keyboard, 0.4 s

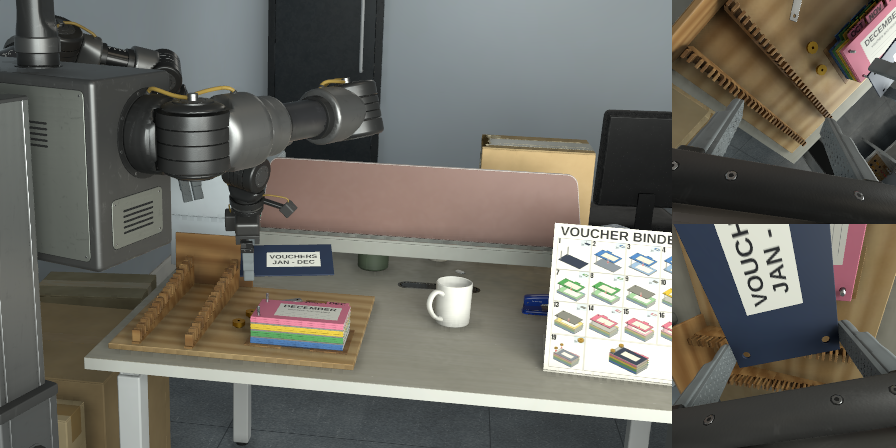R -161 562 1762, 0 94 33, 7 33 -94, 104. L -303 476 1932, 23 95 -21, 40 -29 -87, 80. Base. Camera 1489, 1 27 96, 100 -3 0

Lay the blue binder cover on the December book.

R> d24 f18 s7 k14 e9 j2 x9 L> a42 f25 w34 i9 q2 j11 z30
